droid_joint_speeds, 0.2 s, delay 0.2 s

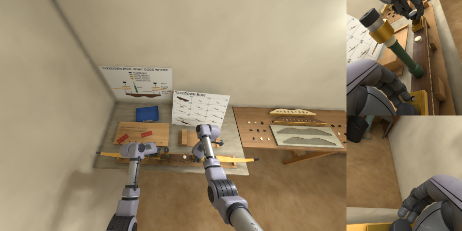R joints 29 -6 54 19 -110 -136, 441 -173 115, 0 -1 -100, -80 61 -1, 40, tips 15 18 124, 23 74 125, 5 74 125, -11 40 65, -27 37 58. L joints 7 -6 87 28 -78 -68, 454 135 114, 0 1 -100, -41 91 1, 40, tips 15 -19 124, 23 -74 125, 5 -73 125, -11 -40 65, -27 -38 58. Torso joints 719. Base. Head 0 58. Camera 229 0 968, 53 0 -85, 0 -100 0

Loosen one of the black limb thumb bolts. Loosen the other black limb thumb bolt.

[-0.69, 0.19, 1.01, 0.41, 0.92, 1.85, 0.59, 0.000, 0.000, 0.000, 0.000, 0.000, 0.000, 0.000, 0.000, 0.000, 0.000, 0.000, 0.000, 0.000, 0.000, 0.000, 0.71, -0.14, -1.11, -0.36, -0.81, -1.81, 0.59, 0.000, 0.000, 0.000, 0.000, 0.000, 0.000, 0.000, 0.000, 0.000, 0.000, 0.000, 0.000, 0.000, 0.000, 0.000, 0.000, 0.000, 0.000, 0.00, 0.00, 0.00]
